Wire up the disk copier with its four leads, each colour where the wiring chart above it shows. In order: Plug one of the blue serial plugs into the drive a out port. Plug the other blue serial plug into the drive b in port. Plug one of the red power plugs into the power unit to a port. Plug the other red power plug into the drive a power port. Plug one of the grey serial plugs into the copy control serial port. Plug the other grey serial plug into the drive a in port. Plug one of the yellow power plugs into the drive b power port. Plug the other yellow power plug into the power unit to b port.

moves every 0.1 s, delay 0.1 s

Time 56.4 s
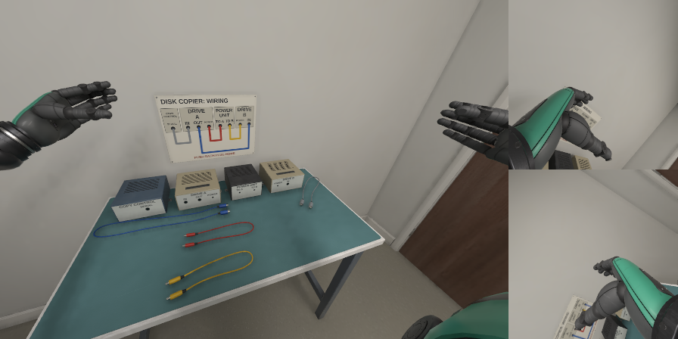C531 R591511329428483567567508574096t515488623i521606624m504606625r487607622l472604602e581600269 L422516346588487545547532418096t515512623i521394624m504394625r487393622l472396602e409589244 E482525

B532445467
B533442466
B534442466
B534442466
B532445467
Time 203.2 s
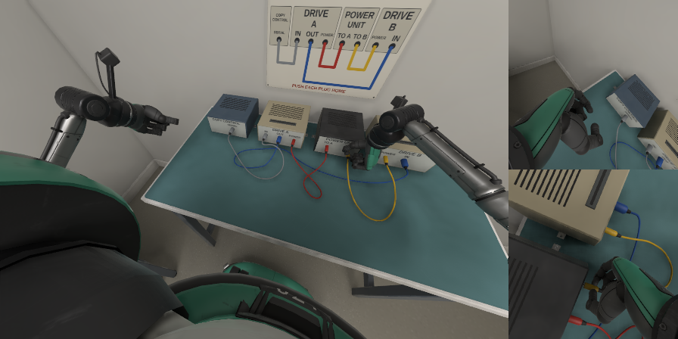C554 R577616350449573545568567469000t517535606i519556608m507545562r490543556l478542551e601566253 L437581359573561530562458434012t517472606i517434608m507456574r490460566l479461560e392577254 E522548

Rt504517490i503485490
Rt504518489i503484489
R501500502
hold
hold
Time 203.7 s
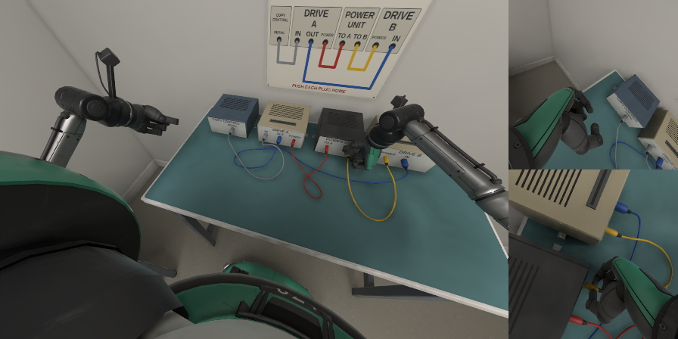C554 R576616350449573545568567469000t517536606i519556608m507545562r490543556l478542551e601566253 L437581359573561530562458434012t517472606i517434608m507456574r490460566l479461560e392577254 E522548

R501499504498502501500t505519489i504483489
R501498506496504501500t505520488i504482488
R501498507497504501500
R502498509
R503498511499501501500
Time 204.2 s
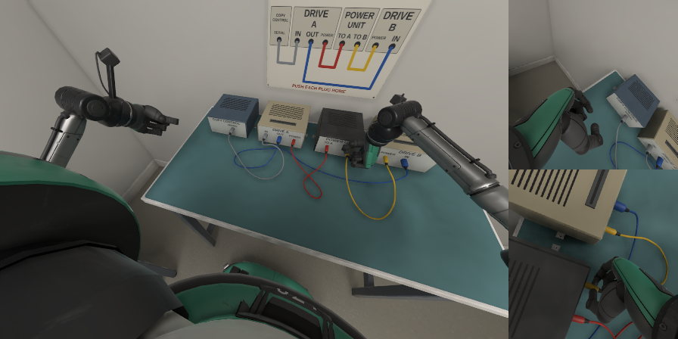C554 R576616350450574544566566464000t517536606i519556608m507545562r490543556l478542551e599566256 L437581359573561530562458434012t517472606i517434608m507456574r490460566l479461560e392577254 E522548

R504498511t503519488i504481487
R504499511
R504499510
hold
hold
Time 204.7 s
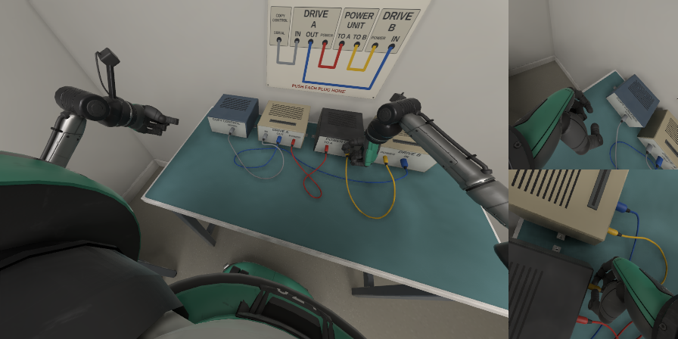C554 R577616352450574544565566462000t513537605i519557608m507545562r490543556l478542551e598565258 L437580359573561530562458434012t517472606i517434608m507456574r490460566l479461560e392577255 E522548

hold
hold
hold
R501499506
R501500506
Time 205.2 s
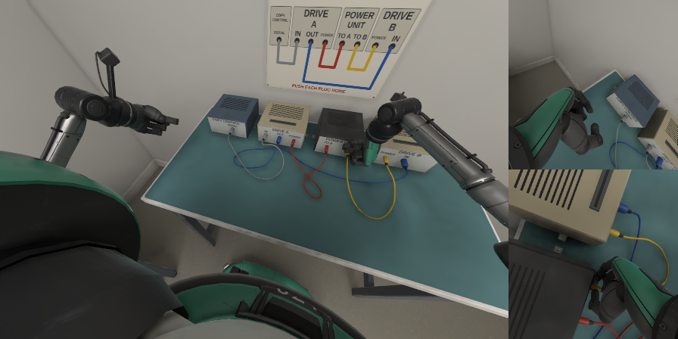C554 R577616352450574544565566462000t513537605i519557608m507545562r490543556l478542551e598565258 L437581359573561530562458434012t517472606i517434608m507456574r490460566l479461560e392577254 E522548

R502499507
R502499508
R501499509
R500500509
R501499509
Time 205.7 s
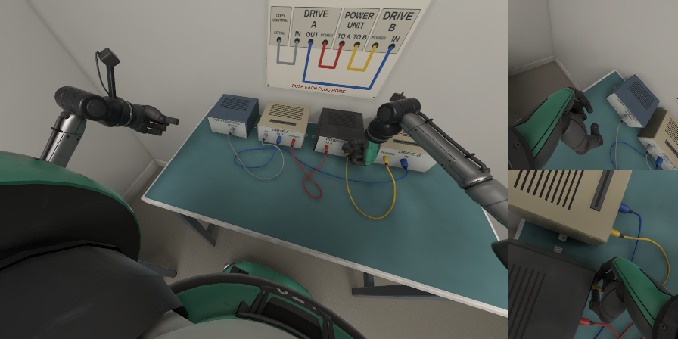C554 R577616353450574544565566462000t512538605i519557608m507545562r490543556l478542551e597565259 L437580359573561530562458434012t517472606i517434608m507456574r490460566l479461560e392577255 E522548

R502499508
hold
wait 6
R500500502
R499500497
R499501497
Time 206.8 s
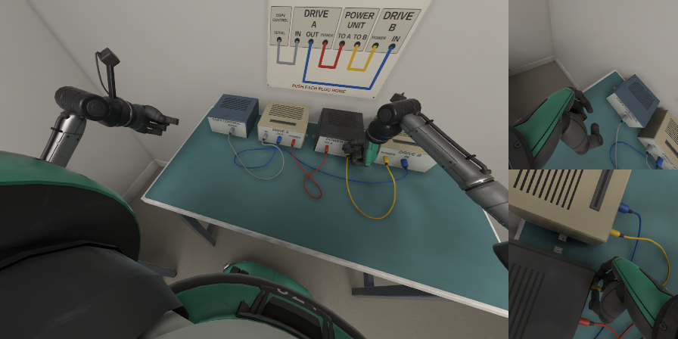C554 R577616352450574545565566463000t513537605i519556608m507545562r490543556l478542551e597565258 L437581359573561530562458434012t517472606i517434608m507456574r490460566l479461560e392577254 E522548

hold
Rt505516490i503483488r500500499
R499500499i503484489
R499500499500500500500t504513492i502486491
Rt505515491i503485490
Rt505517490i503483489
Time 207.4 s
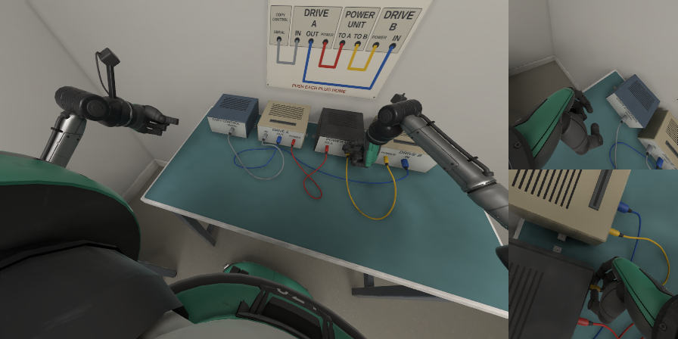C554 R577616351450574544565566463000t514536605i520556608m507545562r490543555l478542551e598566256 L437581359573561530562458434012t517472606i517434608m507456574r490460566l479461560e391577254 E522548

Rt505519488i503482487
hold
Rt503512494i502488493
R500500499t500502499i500498499
Rt500499500i500501500
Rt500498500i499501500
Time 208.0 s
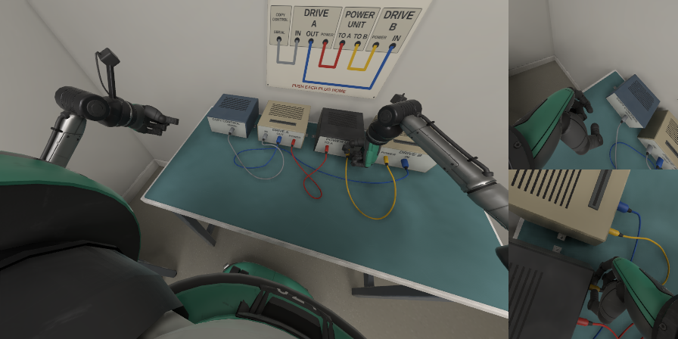C554 R577616351450574544565566463000t514536606i520556608m507545562r490543555l478542551e598566256 L437581359573561530562458434012t517472606i517434608m507456574r490460566l479461560e392577254 E522548

Rt500498500i499502500
Rt500497500i499502499
Rt501493501i498508499m500499503r500498502l500499502
Rt502493501m500499506r500499504l500499503
Rt503497500r500498507l501498506
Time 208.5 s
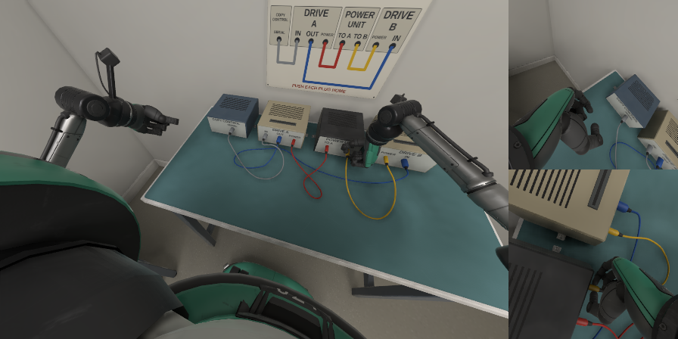C554 R577616351450574544565566463006t514531606i518561608m507545563r490543556l478541551e598566256 L437581359573561530562458434012t517472606i517434608m507456574r490460566l479461560e392577254 E522548

Ri500501500m500500506l500500504
R501496497m500500505r500500504l500500502
R504487491t501501500m500499505r500500502l500500502
R509476483r500500502
R513466476e522489480
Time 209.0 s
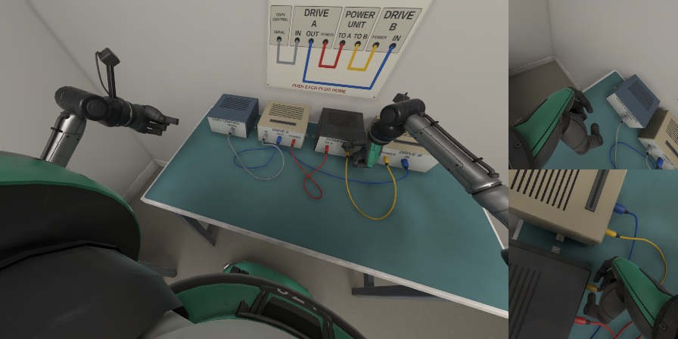C554 R577614349450574544565566463011t517528606i518565607m507544572r490541563l478540556e600566254 L437581359573561530562458434012t517472606i517434608m507456574r490460566l479461560e392577254 E522548

R516459470r500500502l500500502e525486477
R518455468r500499501e524485476
R517457470r500499501l501500501e520486477
R514464475l501499501e515487482
R510476482
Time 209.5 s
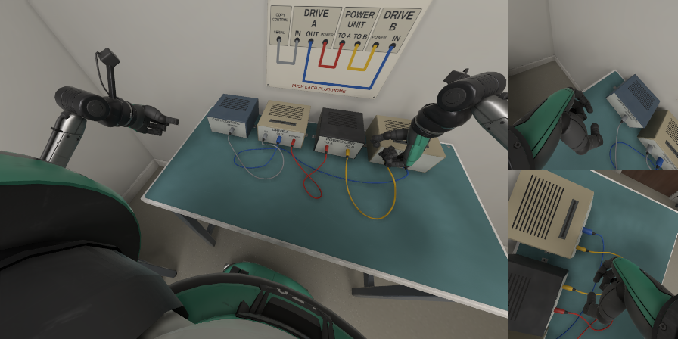C554 R586593334450574545565566463010t518529606i518565607m507543574r490540566l478540559e612559243 L437581359573561530562458434012t517472606i517434608m507456574r490460566l479461560e392577254 E522548

R505488492
hold
hold
R500500500
hold
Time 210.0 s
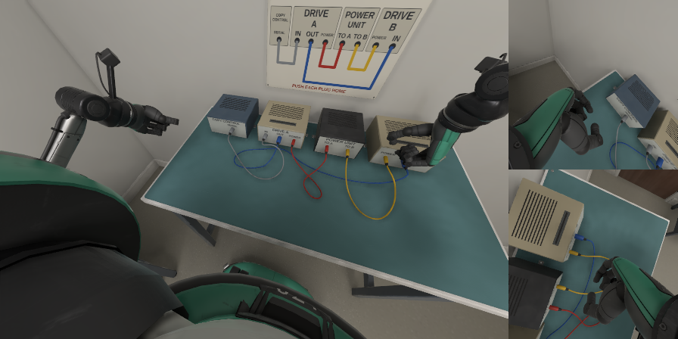C554 R588586330450574544565566463010t518529606i518565607m507543574r490540566l479539560e614557239 L437581359573561530562458434012t517472606i517434608m507456574r490460566l479461560e392577254 E522548

hold
hold
hold
hold
hold
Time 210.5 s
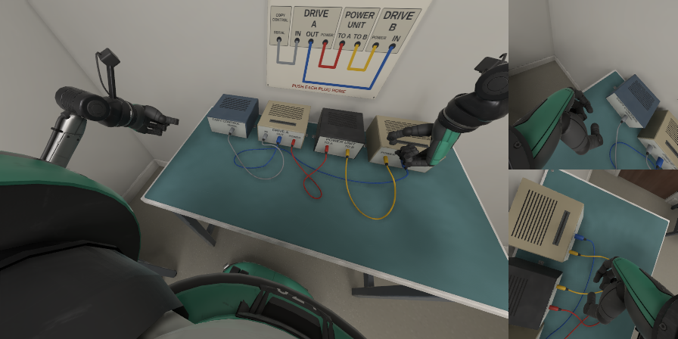C554 R588586330450574544565566463010t518529606i518565607m507543574r490540566l479539560e614557239 L437581359573561530562458434012t517472606i517434608m507456574r490460566l479461560e392577254 E522548

hold
hold
hold
hold
hold
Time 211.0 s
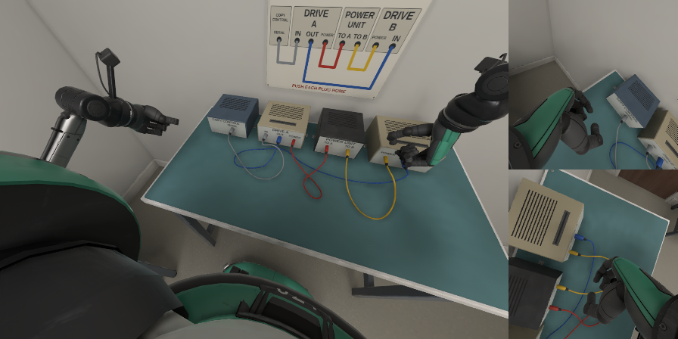C554 R588586330450574544565566463010t518529606i518565607m507543574r490540566l479539560e614557239 L437581359573561530562458434012t517472606i517434608m507456574r490460566l479461560e392577254 E522548

done
